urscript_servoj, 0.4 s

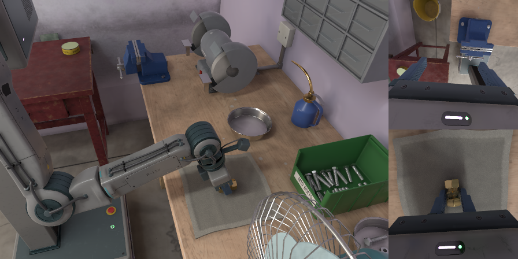R joints 11 22 97 22 -87 3, 584 -388 24, 34 0 -94, -1 -100 0, 30. L joints -23 143 123 126 -43 29, 451 378 327, 0 0 -100, 0 -100 0, 110. Torso joints 881. Camera 360 -856 714, 20 70 -68, 96 -26 1
servoj([0.1904, 0.3913, 1.6895, 0.3836, -1.5207, 0.0539]) # right
rq_move(186) # right
servoj([-0.4097, 2.4968, 2.1511, 2.1916, -0.7445, 0.5074]) # left
rq_move(0) # left
set_torso([0.881])

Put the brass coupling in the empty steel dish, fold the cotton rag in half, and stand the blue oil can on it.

servoj([0.2152, 0.3751, 1.7010, 0.3690, -1.5582, 0.0562]) # right
rq_move(255) # right
servoj([-0.4098, 2.4954, 2.1506, 2.1907, -0.7452, 0.5072]) # left
